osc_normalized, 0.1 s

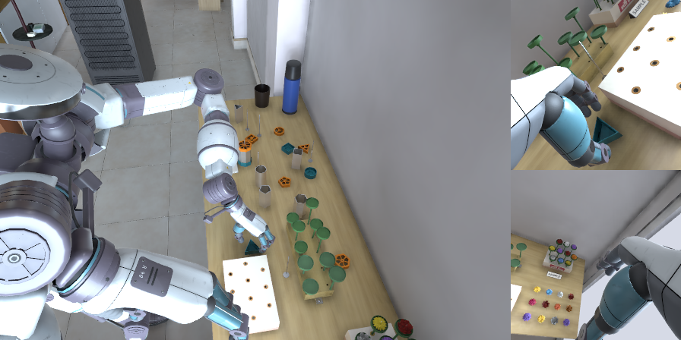R 406 -500 1446, 0 0 -100, 96 -27 0, 119, tips 21 -14 152, 30 130 154, 6 130 155. L 560 -56 896, 0 0 -100, -88 47 0, 61, tips 21 -17 153, 33 -98 155, 9 -98 155. Base. Camera 473 -688 1931, 10 68 -72, 99 -15 0

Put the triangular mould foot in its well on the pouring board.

[0.000, 0.000, 0.000, 0.000, 0.000, 0.000, -1.00, 0.000, 0.000, 0.000, 0.000, 0.000, 0.000, 0.000, 0.000, 0.000, 0.001, 0.004, -0.013, 0.001, 0.000, -0.014, -0.02, 0.000, 0.000, 0.000, 0.000, 0.000, 0.000, 0.000, 0.000, 0.000, 0.000, 0.000, 0.000]
